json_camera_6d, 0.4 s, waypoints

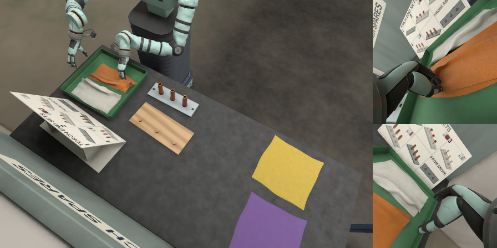R -549 -330 1123, -2 42 91, -51 78 -37, 75, tips 13 -4 104, 18 83 105, 3 83 105. L -356 -269 1233, -4 60 80, 8 -80 60, 2, tips 12 -32 104, 18 -47 105, 4 -46 105. Base. Camera 1028, 2 -42 -91
{"right": {"position": [-0.549, -0.330, 1.123], "rotation": [0.861, 0.467, -0.201, -0.508, 0.776, -0.373], "gripper": 0.075, "thumb": [0.013, -0.004, 0.104], "index": [0.018, 0.083, 0.105], "middle": [0.003, 0.083, 0.105]}, "left": {"position": [-0.356, -0.269, 1.233], "rotation": [-0.996, -0.089, 0.017, 0.081, -0.795, 0.601], "gripper": 0.002, "thumb": [0.012, -0.032, 0.104], "index": [0.018, -0.047, 0.105], "middle": [0.004, -0.046, 0.105]}, "base": [0.000, 0.000, 0.000]}

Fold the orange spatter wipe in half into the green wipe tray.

{"right": {"position": [-0.549, -0.330, 1.123], "rotation": [0.861, 0.466, -0.203, -0.508, 0.779, -0.367], "gripper": 0.074, "thumb": [0.013, -0.004, 0.104], "index": [0.018, 0.083, 0.105], "middle": [0.003, 0.083, 0.105]}, "left": {"position": [-0.358, -0.268, 1.235], "rotation": [-0.996, -0.088, 0.016, 0.080, -0.796, 0.600], "gripper": 0.000, "thumb": [0.014, -0.042, 0.101], "index": [0.017, -0.040, 0.102], "middle": [0.004, -0.043, 0.104]}, "base": [0.000, -0.001, 0.000]}
